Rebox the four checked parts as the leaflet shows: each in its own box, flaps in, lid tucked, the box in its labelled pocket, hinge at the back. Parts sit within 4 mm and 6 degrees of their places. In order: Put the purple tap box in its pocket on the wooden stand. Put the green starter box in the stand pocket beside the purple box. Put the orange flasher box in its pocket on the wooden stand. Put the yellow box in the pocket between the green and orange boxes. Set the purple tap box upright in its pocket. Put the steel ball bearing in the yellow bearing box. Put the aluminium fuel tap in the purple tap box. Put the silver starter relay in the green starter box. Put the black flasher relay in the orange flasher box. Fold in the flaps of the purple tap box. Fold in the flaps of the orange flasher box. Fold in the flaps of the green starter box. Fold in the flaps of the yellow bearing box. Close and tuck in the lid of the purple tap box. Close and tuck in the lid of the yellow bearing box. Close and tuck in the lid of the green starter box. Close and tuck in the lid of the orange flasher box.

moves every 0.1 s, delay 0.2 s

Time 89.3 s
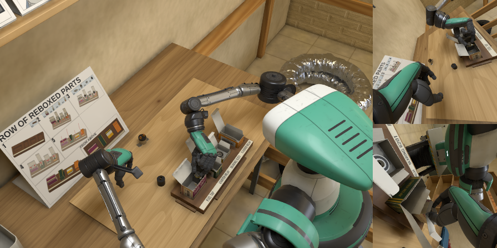C547 R514760445465578448582499443004t515532624i516559624m507543568r490541561l479540555e582731517 L458736424500600501473501404026t515482625i515425626m506456574r490460566l478461560e491711332

R492499488515500490500t500503501i500500501m500500506r500499505l500499505e472480483
R489500484520500486500t500498501i500503501e462474473
R487501482523500485500t500501500i500499500m500500503r500500502l500500502e458474465
R487504483523500485500m500500498r500500498l500501498e459478459
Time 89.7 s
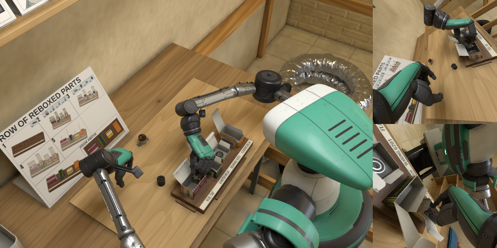C547 R511760442475589463582499443003t515534624i516560625m507543573r490540565l479539559e572724510 L458736424500600501473501404026t515482625i515425626m506456574r490460566l478461560e491710332

R489504486520500487500t501504499i501495499m500500497r500500497
R492504490515500490500m500500497r500500497l500500497
R496503494509500494500t500501500i500498500m500500499r500500499l500500499
R499502498504500498500t500499500i500501500m500500502r500500502l500500502
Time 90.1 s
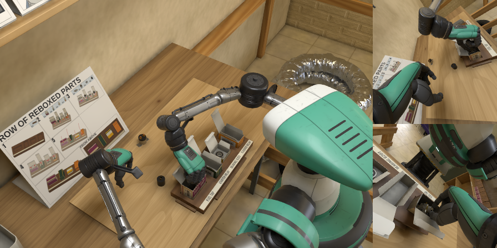C547 R508762437493599488582499443001t515535624i516559625m507543571r490540562l479540557e558717496 L458736423500600501473501404026t515482625i515425626m506456574r490460566l478461560e491710332

R499497499t500499500m500500502r500500502l500500502
R498488498
R498482497
R499480498500500500500m500500501r500500501
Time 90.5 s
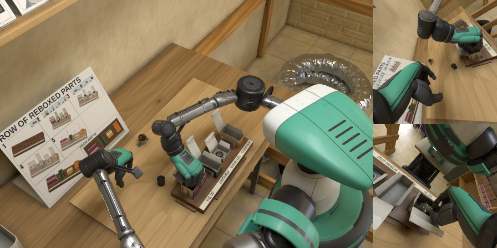C547 R507761436495600492582499443002t515535623i516560625m507543572r490540564l478539558e557716493 L458737424500600501473501404026t515482625i515425626m506456574r490460566l478461560e491711332

R500486499i499501500l500500501
Rt500499501m499500502r500500502
R500498500
Rl501500501
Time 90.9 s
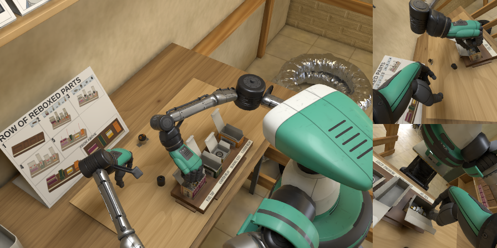C547 R507755436495600492582499443003t515534624i515561625m507543573r490540565l478539559e556714492 L458736424500600501473501404026t515482625i515425626m506456574r490460566l478461560e491710332

Rt500499500
Li500499500
Lt515494500i500489500m500501504r500500501
Lt541473492i502467495m499491530r500502514l500501506
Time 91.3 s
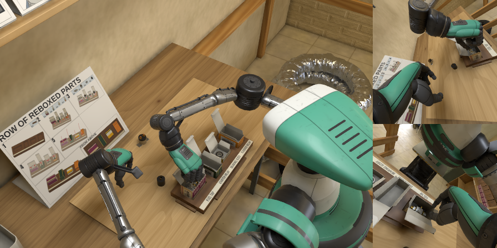C547 R506755436495600492582499443004t515533624i515561625m506543574r490540566l479539559e556714492 L458736424500600501473501404026t515482625i515425626m506456574r490460566l478461560e491711332

Lt551452477i504450484m498449551r496477546l496492530
Lt535438461i508453479m498404530r493425547l487457543
Lt503440456i509467478m500407497r493397511l478428524
Lt487461472i507485487l485432497
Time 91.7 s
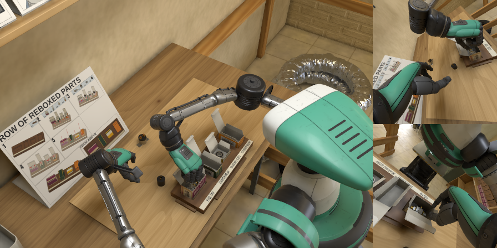C547 R506755436495600492582499443004t515533624i515561625m506543574r490540566l479539560e556714492 L458736424500600501473501404032t571436603i520374612m504405628r486434615l474451593e491711332

Lt488483488i503496496m501484488r500475487l494466488
Lt492497500i502504504m500501501r500498499l499490493
Lt494506509i502514512m500549520r501523515l500504503
Lt489514515i503519515m500596499r505576510l508541512
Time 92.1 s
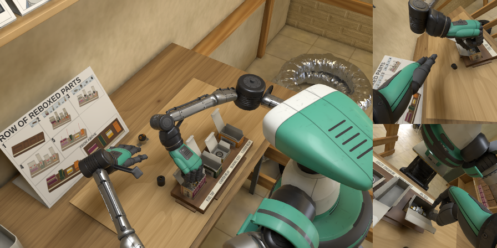C547 R506755436495600492582499443004t515533624i515561625m506543574r490540566l479539560e556714492 L458736424500600501473501404026t559398575i526361602m504353608r483362604l458386593e491711332

Lt482520516i502522514m501594456r507597470l518574490
Lt480516510i501514508m502553442r505568443l517566459
Lt486510505i500508504r502523451l516530455
Lt494504501i499505503l504503473
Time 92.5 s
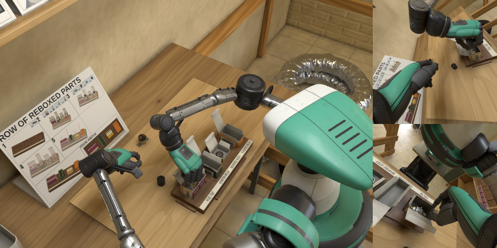C547 R506755436495600492582499443004t515533624i515561625m506543574r490540566l479539560e556714492 L458736424500600501473501404000t539417593i529385619m506459579r490462582l474459583e491711332

Lt499502500m500500493r500500495l501500494
R500498500500501500500t500497500i499503500 Li500502501m500499495r500499495l500499496
R499490503500507500500t500491500i499509500e504491505 Lr500499497l500500498
R496480506501516500500t501486500i500514500 Lt500501500
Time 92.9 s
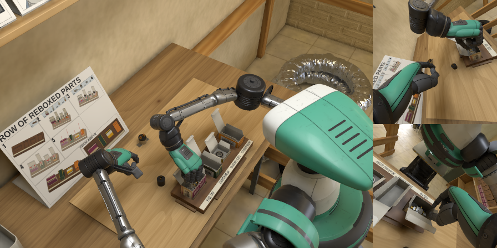C547 R506755436495600492582499443005t515532624i515561625m506543574r490540566l479539560e556714492 L458736424500600501473501404000t534421594i529390622m506460565r490463561l478463557e491711332

R491472514502526499500 Lt499501500r500500499l500500499
R486470522501533499500t500494500i500506500
R480472529501538498500e518486519
R478476533501539498500e518486518 L502500501500499500500
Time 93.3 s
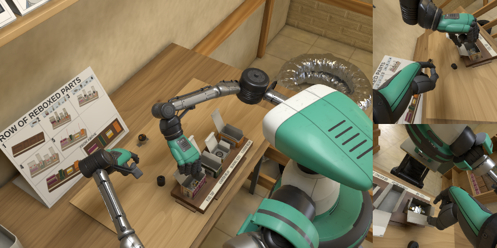C547 R503745441495600496560500420025t515519624i515575625m506544574r490540566l479539560e560709497 L458736424500600501473501404000t533422594i529390621m506460564r490463559l478463554e491711332

R476480535501539498500e518487516 L513501503498493501500
R475484537501539498500e516490514 L526503505496485502500
R473486539501540499500e514491512 L541501508494475503500
R472488541501540499500e511491509 L551498510493467503500
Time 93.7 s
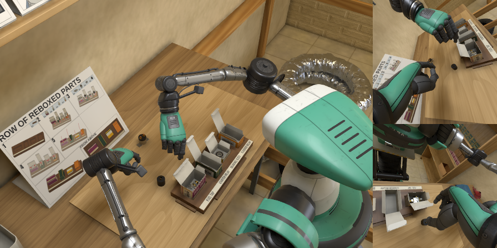C547 R494737455497600499510499401026t515518624i515575625m506544574r490540566l479539560e567704503 L462737425499600498482498402000t533422594i529390621m506460564r490463559l478462554e492710330

R471490543500539499500e509493507 L554496512492463503500
R470492545500538499500e507492504 L552494512491461502500
R469497546500534499500e501494499 L549495511491460500500
R470500544500528499500 L546495511491460499500
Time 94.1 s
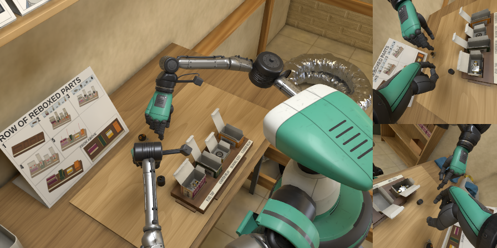C547 R483733472499600500457500410026t515518624i515575625m506544574r490540566l479539560e570701506 L483736428498599487529488405000t533422594i529390621m506460564r490463559l478462554e493705329

R476505534500517500500 L544496510491461498500
R484511523 L542499509490461496500
R492509512 L540503509491461495500e501470547
L538507509492461494500e504474545
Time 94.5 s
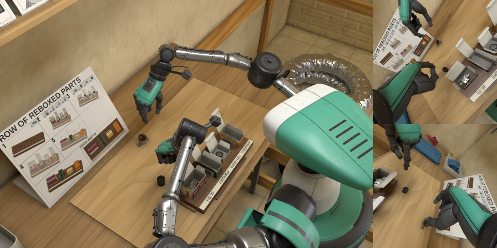C547 R473734486500600499435500424026t515518624i515575625m506544574r490540566l479539560e567702503 L501735431511597476573476436000t533422594i529390621m506460564r490463559l478462554e491693344

L535514507493461494500e504482541
L532520505493461493500e502491536
L525530504495465493500e500499529
L518537503496471493500
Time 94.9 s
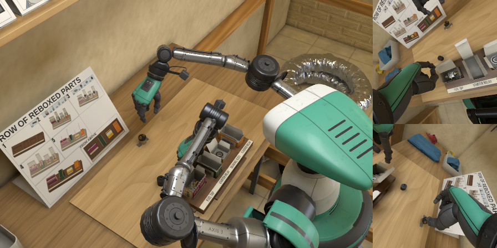C547 R472735487500600500435500424026t515518624i515575625m506544574r490540566l479539560e567702502 L516740434531592478592465484000t533422594i529390621m506460564r490463559l478462554e493685361

L510534501498480495500
L504524500499487497500
L501512500
hold
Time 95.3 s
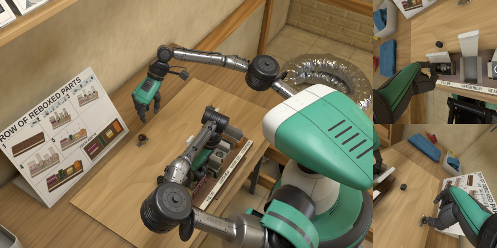C547 R472735487500600500435500424026t515518624i515575625m506544574r490540566l479539560e567703502 L521753435543589486590459515000t533422594i529390621m506460564r490463559l478462554e491688367

hold
R500500500
L500500499
L501504499
L501511499501499500500
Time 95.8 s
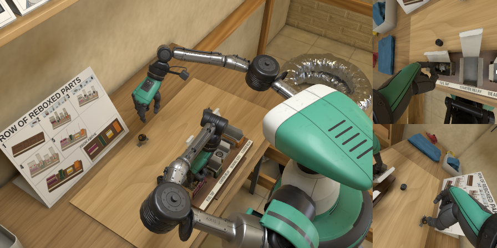C547 R472735487500600500435500424026t515518624i515575625m506544574r490540566l479539560e567703502 L521754435544589486590458516000t533422594i529390621m506460564r490463559l478462554e491689367

L502518499
L501521499
L501520499501500500500
L500515500
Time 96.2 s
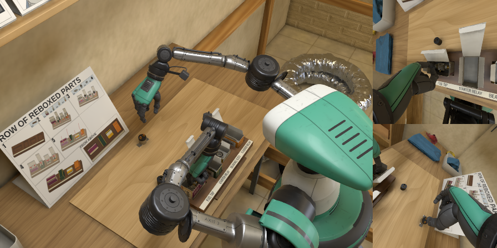C547 R472735487500600500435500424026t515518624i515575625m506544574r490540566l479539560e567703502 L522760435544589487589458516000t533422594i529390621m506460564r490463559l478462554e490691368

L501509501
L502504503
L503501505e503495507
L504500506e503495508
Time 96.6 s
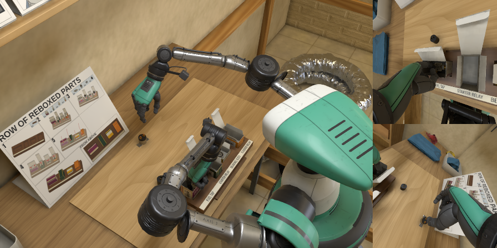C547 R472735487500600500435500424026t515518624i515575625m506544574r490540566l479539560e567703502 L522764435544589488589458516000t533422594i529390621m506460564r490463559l478462554e489693369

L503500505e502497506
Li500501500e500501503
L500497500
L500491499
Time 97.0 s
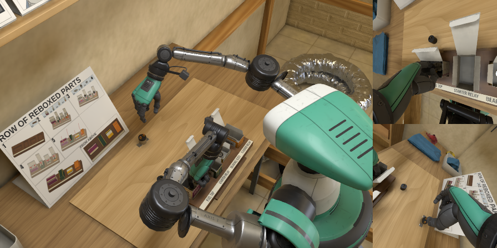C547 R472735487500600500435500424026t515518624i515575625m506544574r490540566l479539560e567703502 L523765437544589488589458516000t533422594i528390621m506460564r490463559l478462554e490692371

L500483499
L500477499
L500476499
L500482500
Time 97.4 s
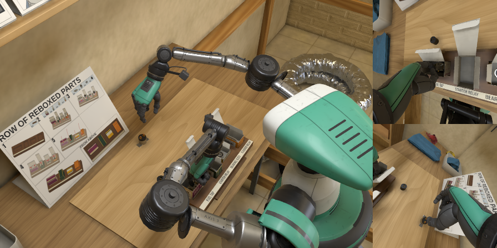C547 R472735487500600500435500424026t515518624i515575625m506544574r490540566l479539560e567702502 L523759437544589488589458516000t533422594i528391621m506460564r490463559l478462554e491690369

L500489500
hold
hold
hold
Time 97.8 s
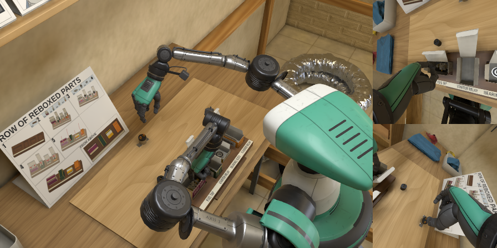C547 R472735487500600500435500424026t515518624i515575625m506544574r490540566l479539560e567702502 L523754437544589488589458516000t533422594i528391621m506460564r490463559l478462554e491688368

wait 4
L499495502502494499500
L498491505504488498500
L496489508508479497500
L495492509510474496500
L495496509512470496500e500500484
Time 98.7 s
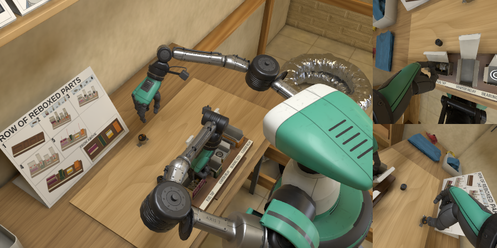C547 R472735487500600500435500424026t515518624i515575625m506544574r490540566l479539560e567702502 L522752438546589496587456524000t533422594i528391621m506460564r490463559l478462554e491688366

L496499509513469497500
L497502509513470498500
L498503509511474500500
L498505508508481500500
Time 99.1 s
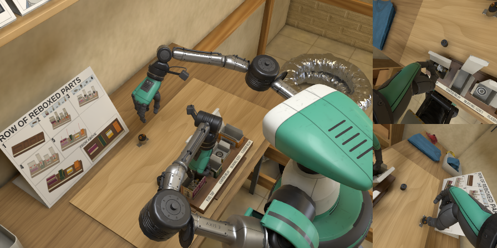C547 R472735487500600500435500424026t515518624i515575625m506544574r490540566l479539560e567703502 L520750444545584530569446548000t533422594i528391621m506460564r490463559l478462554e491689360

L498504507505488500500
L499503504
hold
L500500500
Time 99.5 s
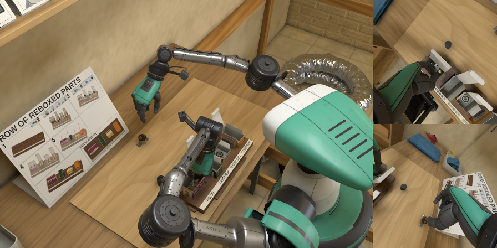C547 R472735487500600500435500424026t515518624i515575625m506544574r490540566l479539560e567703502 L519752447536580548556440558000t533422594i528391621m506460564r490463559l478462554e491689359

hold
hold
L500507500500499501500
L500515501
L500521501
